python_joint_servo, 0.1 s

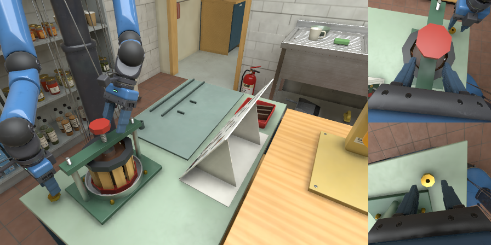R joints 11 28 59 0 -87 -121, 583 -315 859, -1 1 -100, -94 -35 1, 50. L joints -21 30 77 23 -85 133, 616 -85 1018, 18 -49 -85, -94 -33 -1, 58. Torso joints 781. Base. Camera 1174 -204 1420, -66 45 -60, 57 82 -1
right.servo_j([0.196, 0.481, 1.024, 0.004, -1.517, -2.120])
right.gripper.move(0.050)
left.servo_j([-0.369, 0.529, 1.343, 0.403, -1.488, 2.322])
left.gripper.move(0.058)
torso.move(0.781)
base.move(0.000, 0.000, 0.000)

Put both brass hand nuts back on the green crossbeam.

right.servo_j([0.200, 0.501, 0.935, 0.002, -1.437, -2.150])
left.servo_j([-0.400, 0.485, 1.503, 0.301, -1.673, 2.385])
left.gripper.move(0.050)
